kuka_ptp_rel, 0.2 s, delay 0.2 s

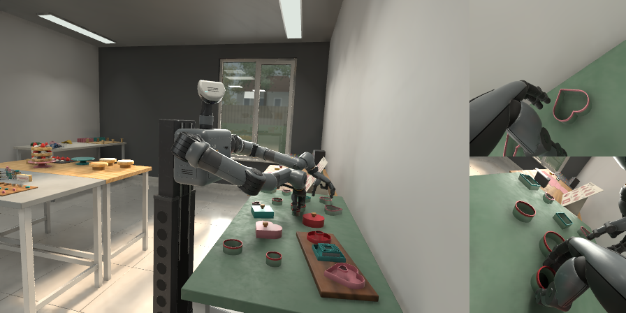R joints 68 -2 -72 72 69 -52 -9, 443 301 30, -1 0 -100, -2 100 0, 39, tips 17 19 123, 26 75 124, 6 76 124, -13 40 66. L joints 1 81 -12 109 51 -53 46, 557 474 90, 1 0 -100, -97 -25 -1, 83, tips 16 3 123, 28 -96 125, 6 -96 125, -13 -40 67. Torso joints 669. Base. Camera 690 -1134 481, -39 91 -13, 92 40 5

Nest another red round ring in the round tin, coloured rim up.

R: PTP_REL {A1 1.47, A2 3.16, A3 2.85, A4 4.44, A5 1.24, A6 -3.43, A7 1.02}
R: GRIP(22.4)
R: SET_index({index_x -0.5, index_y -1.1, index_z 0.1})
R: SET_middle({middle_x 0.0, middle_y -1.7, middle_z 0.4})
R: SET_ring({ring_x -0.1, ring_y 0.1, ring_z -2.7})
L: PTP_REL {A1 -6.77, A2 -1.44, A3 5.08, A4 0.97, A5 -4.32, A6 -6.14, A7 11.23}
L: GRIP(82.7)
